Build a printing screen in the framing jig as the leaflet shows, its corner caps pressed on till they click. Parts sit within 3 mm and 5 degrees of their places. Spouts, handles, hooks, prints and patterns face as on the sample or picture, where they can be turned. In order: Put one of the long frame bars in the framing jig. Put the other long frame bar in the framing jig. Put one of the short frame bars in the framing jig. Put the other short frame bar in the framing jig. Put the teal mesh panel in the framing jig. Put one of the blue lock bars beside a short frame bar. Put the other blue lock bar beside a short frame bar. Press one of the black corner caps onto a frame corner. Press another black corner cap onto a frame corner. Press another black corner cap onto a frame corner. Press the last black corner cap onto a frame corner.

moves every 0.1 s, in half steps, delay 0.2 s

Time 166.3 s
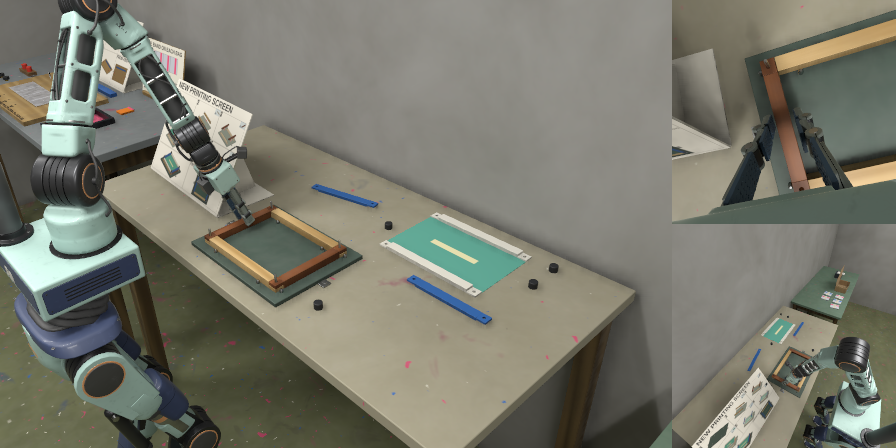C532 R435706603531592524563499423032e376564571

R580464481501534489518e529492466
R589482472501536489500e519506507
R593496465501534489500e513518536
R596498462499534488500e513524545
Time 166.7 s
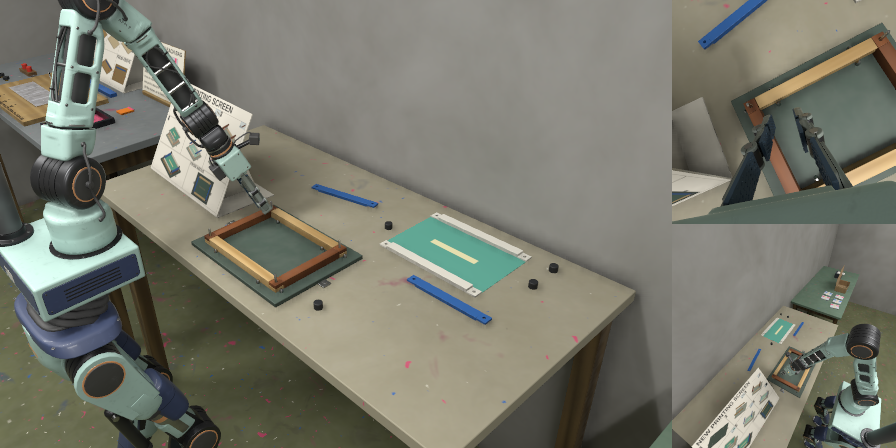C532 R452699598542589515542495409040e382562563

R596498462499536488500e520526544
R595498464500536487500e527528539
R594498466500536487500e534530534
R595500464499536488500e541532530
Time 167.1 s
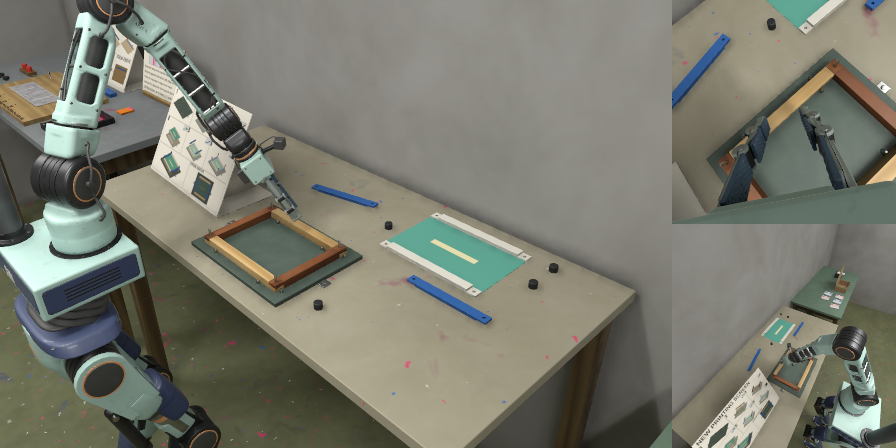C532 R472699590552585503517493402050e388567572

R594500463499534488500e545534526
R595500464499534488500e547538522
R594502463500534487500e550542521
R594502463500534487500e553546519
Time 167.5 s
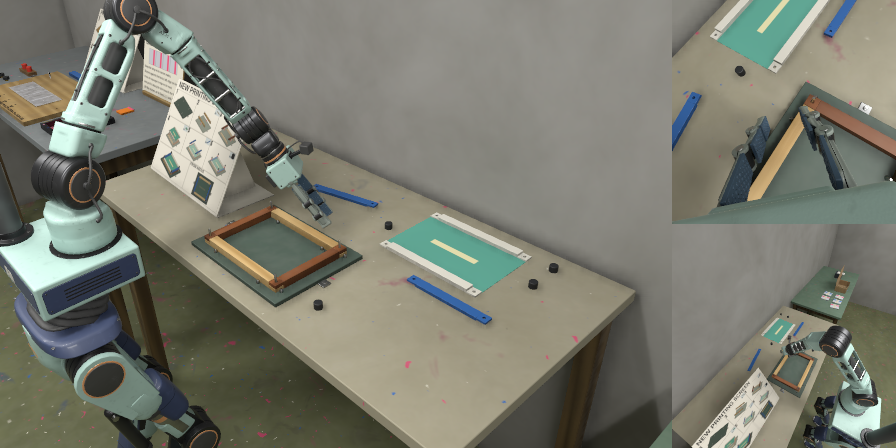C532 R493699582557581487490492401050e398574576

R594502463499534488500e555548515
R594502463497536487500
R594502461497536487500
R595502464499534488500
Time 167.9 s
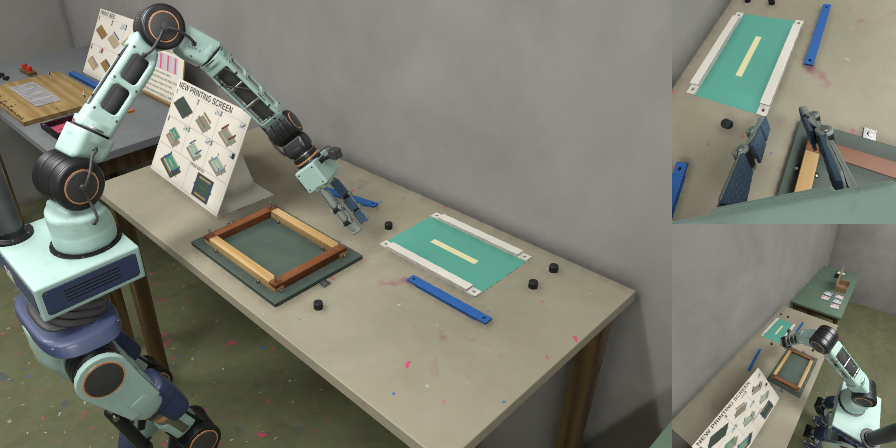C532 R513700573559576471463493407050e411585579

R594502461500534487500
R583506466497532487500
R571510471497528487500
R559512477498522490500e540568501
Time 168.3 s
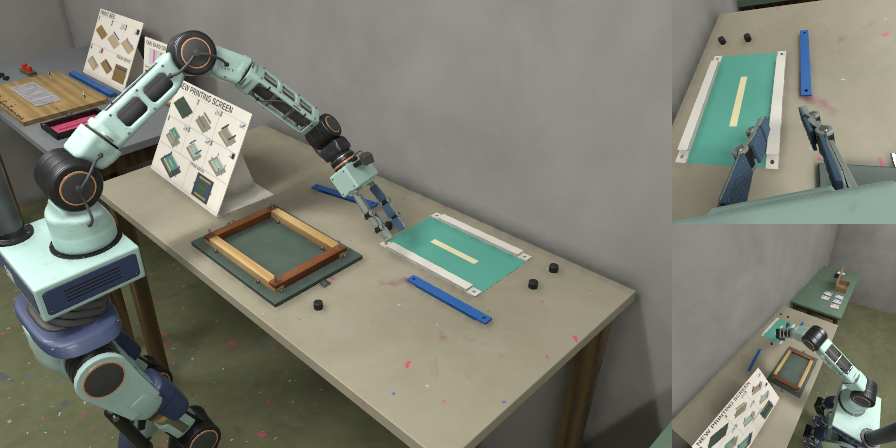C532 R532701565555571455440496420050e425599578

R546512481500518491500e533560501
R533514488499514493500e527554500
R525518491500512496500e521548499
R514514494e512528499
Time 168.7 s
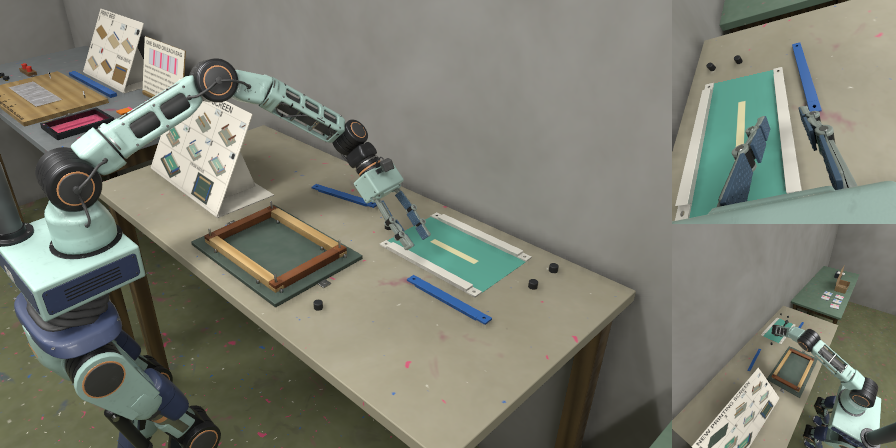C532 R543704561551567446428499431050e433613577

Re504508502
hold
hold
R507512495499500497500
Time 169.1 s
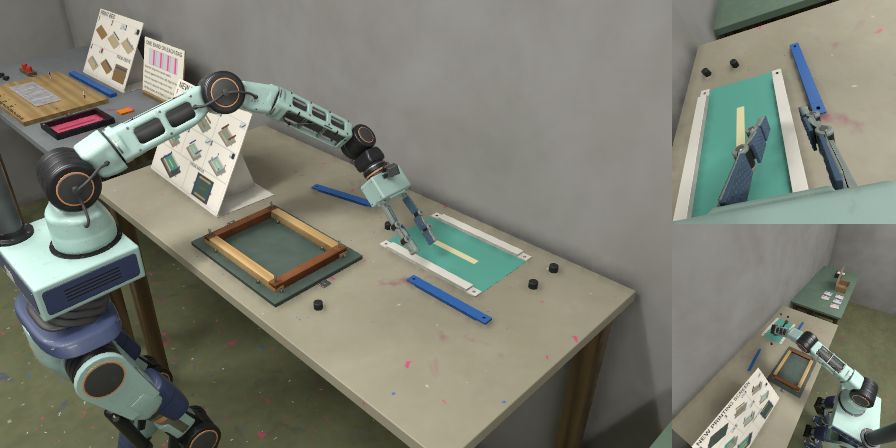C532 R545705560550567445426500433050e435617577

R513524489
R515534485
R514534487
R511528492
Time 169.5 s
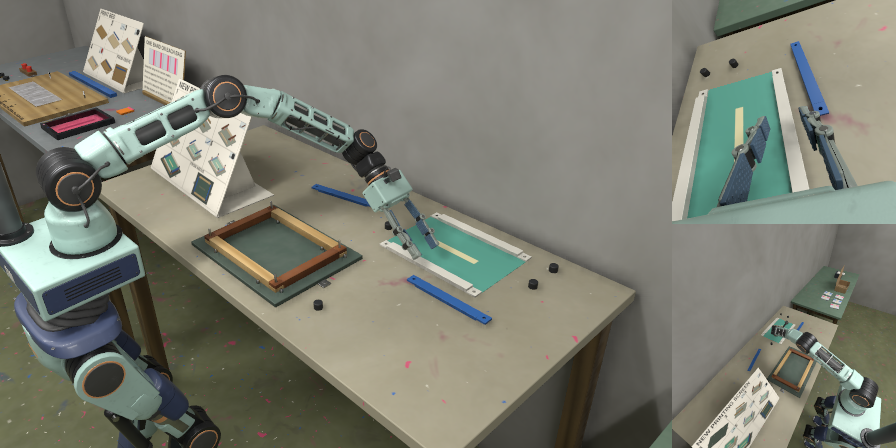C532 R547710558551566445426500433050e437621577

R505522494
R502514496
R501512498
hold
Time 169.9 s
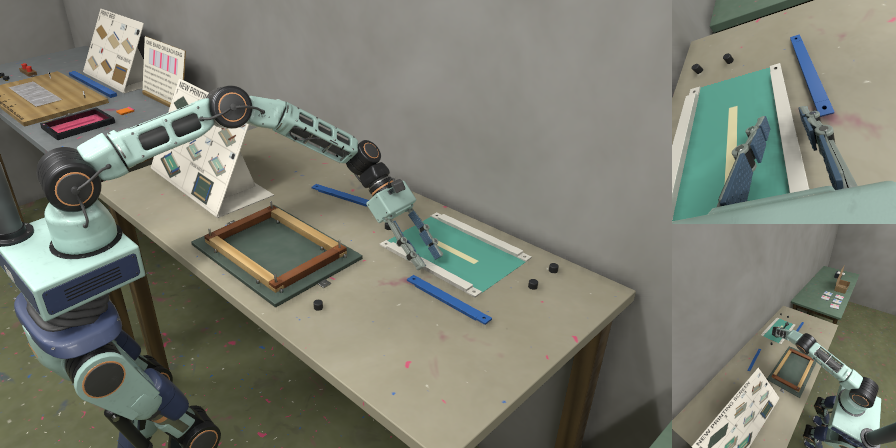C532 R548715556551566445426500433050e438625576

hold
R500498500500500500460
R500500500500500500460
R500500500500500500460
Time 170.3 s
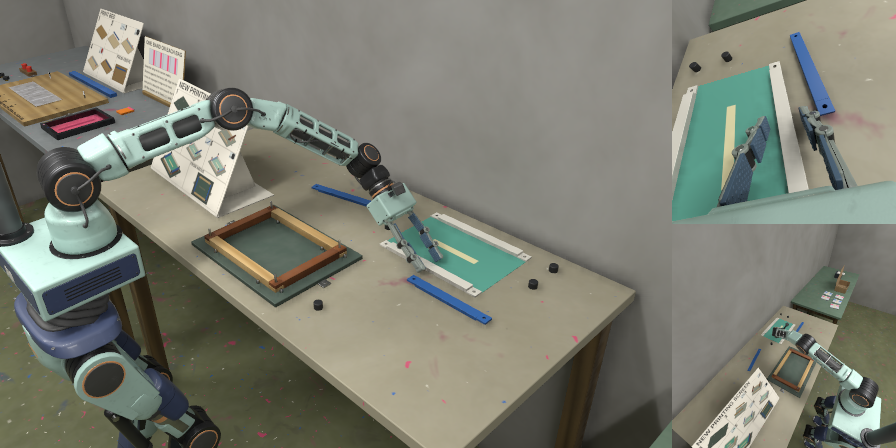C532 R548715556551566445426500433048e438626576

R500500500500500500461
hold
hold
hold
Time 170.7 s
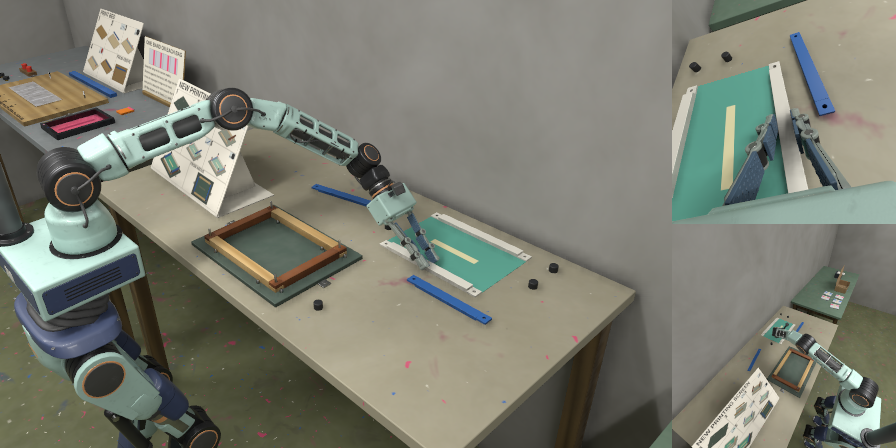C532 R548716556551566445426500433023e438626576

hold
R499486502
R497470501
R486452502
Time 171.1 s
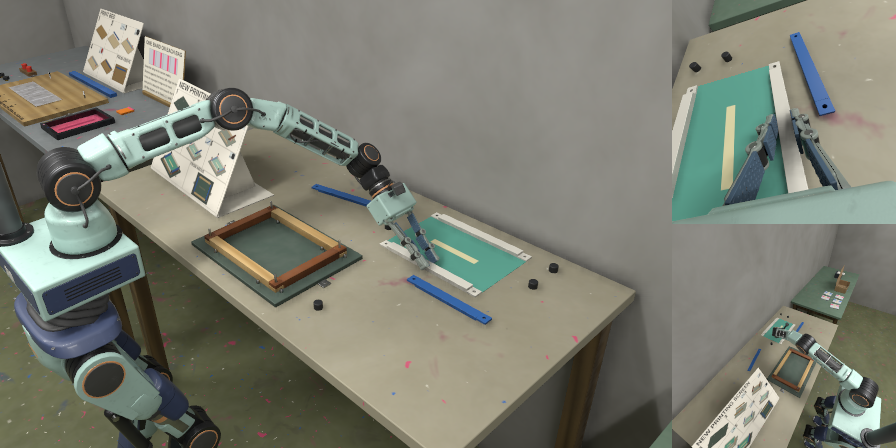C532 R548715556551566445426500433023e438625576

R468444501
R439446504
R411460506e438416533
R396474505e429424537
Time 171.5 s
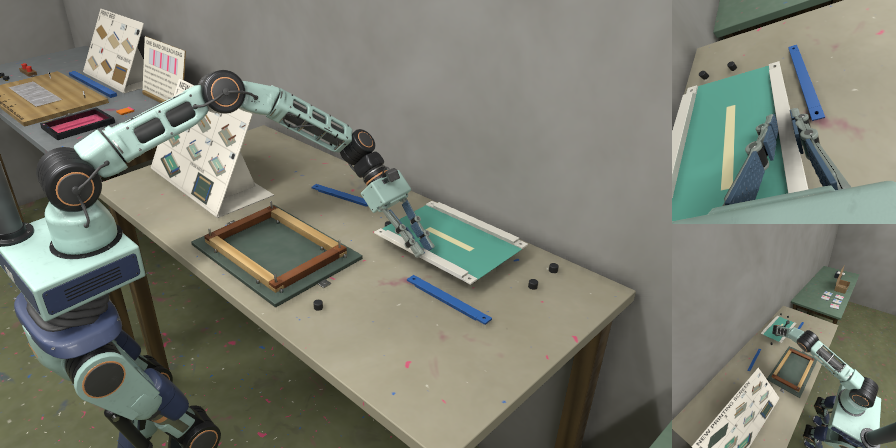C532 R541704557551566445427501432023e432611577

R394484504e430434531
R393490503e432444528
R394492504e431450525
R393492506
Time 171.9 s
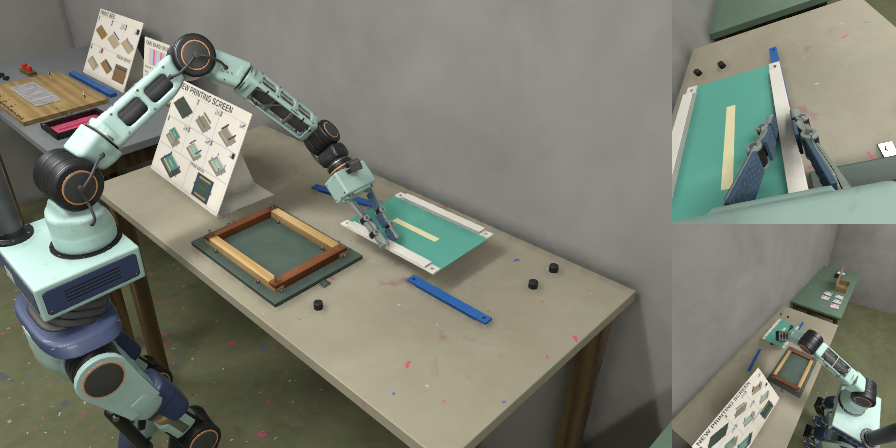C532 R519700558552566445427501432023e417596585

R394492504
R392492505
R393492506e428464512
R396492505
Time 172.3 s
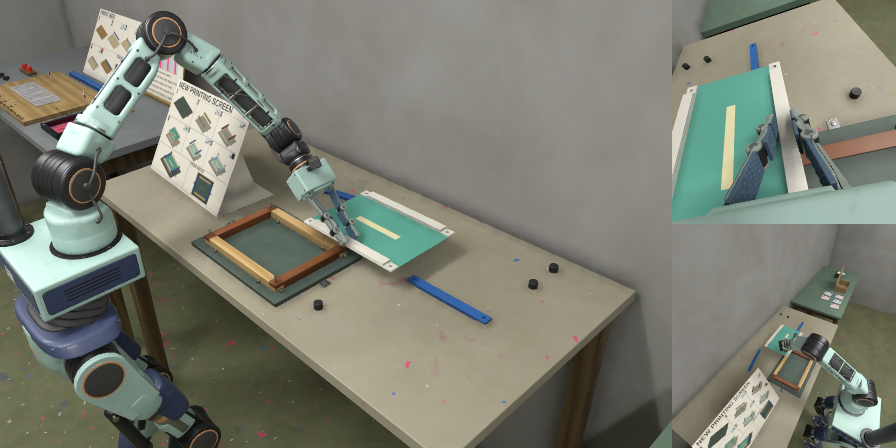C532 R495698559551566446427501432023e401586588

R393494506
R394492504
R396492505
R396492505e435472491
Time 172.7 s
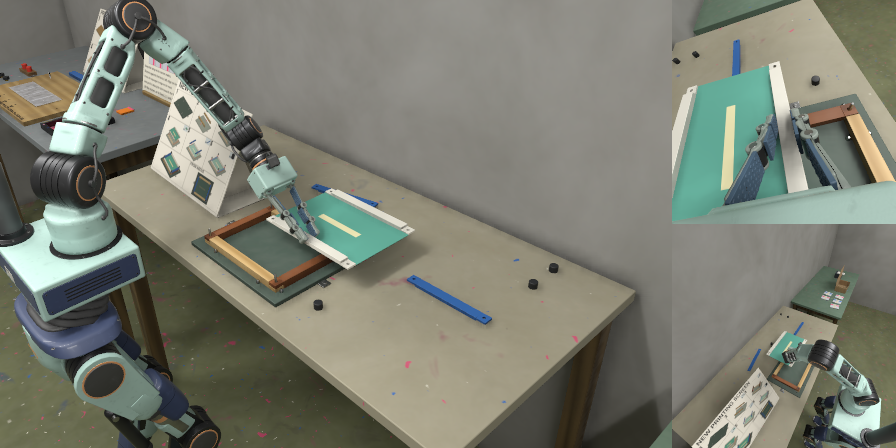C532 R472696561551566445427501432023e386578588

R394492504
R402494503498500499500
R412498504
R428502503
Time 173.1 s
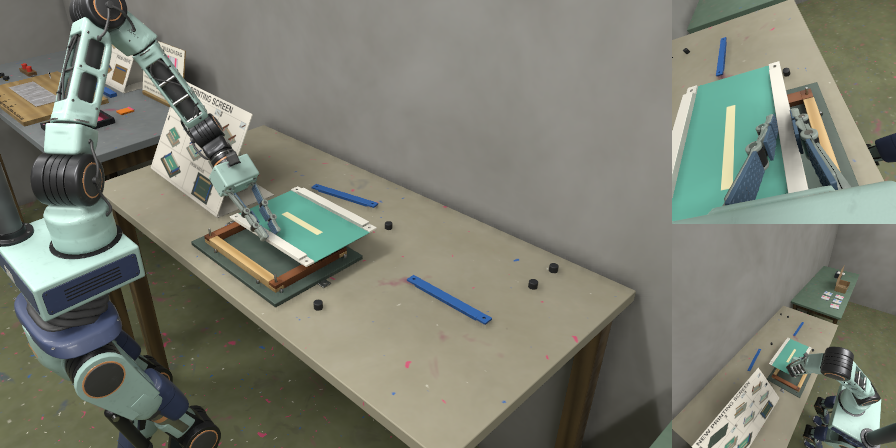C532 R450695561552566446427501432023e372572585

R445510503
R467524503
R485532503
R496526503
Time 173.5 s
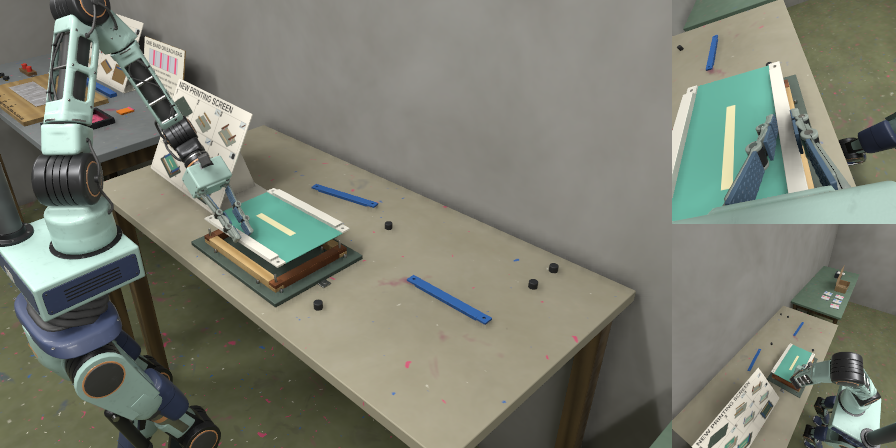C532 R437697562552566445427501432023e367572585

R500512500
R500504500
hold
hold
